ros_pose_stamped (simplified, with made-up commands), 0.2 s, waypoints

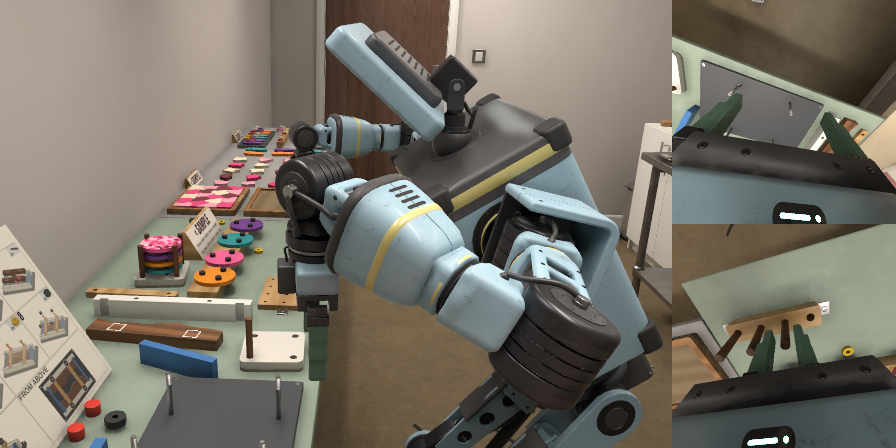R 369 -568 77, 0 0 -100, 14 99 0, 27. L 401 384 202, 0 0 -100, 0 100 0, 110. Base. Camera 448 1102 604, -10 -94 -32, -100 10 2
right_pose: {position: {x: 0.3693, y: -0.5682, z: 0.0772}, orientation: {x: -0.073, y: -0.997, z: 0.001, w: 0.002}}
right_gripper: {position: 0.0267}
left_pose: {position: {x: 0.4007, y: 0.3838, z: 0.2025}, orientation: {x: 0.000, y: -1.000, z: -0.002, w: 0.000}}
left_gripper: {position: 0.1100}
base: {forward: 0.0000, left: 0.0000, turn_left: 0.000}

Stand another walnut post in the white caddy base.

right_pose: {position: {x: 0.3695, y: -0.5672, z: 0.0772}, orientation: {x: -0.073, y: -0.997, z: 0.002, w: 0.002}}
right_gripper: {position: 0.0000}
left_pose: {position: {x: 0.4007, y: 0.3838, z: 0.2023}, orientation: {x: 0.000, y: -1.000, z: -0.002, w: 0.000}}
base: {forward: -0.0001, left: -0.0001, turn_left: 0.000}
